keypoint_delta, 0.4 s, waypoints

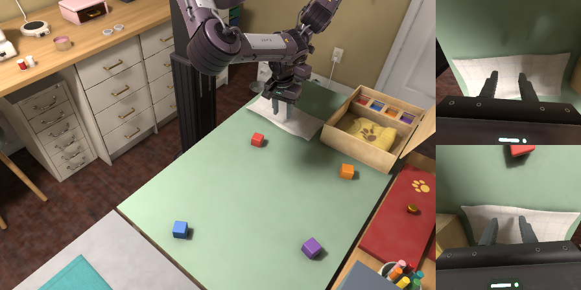R 216 692 825, 14 99 4, -81 9 57, 38. L 260 692 935, -3 99 -12, 65 -7 -76, 38. Base. Camera 759, -1 72 70, 100 1 0

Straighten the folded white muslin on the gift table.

R489505519493502494502499504 L519507491503499501493498491 B500500500
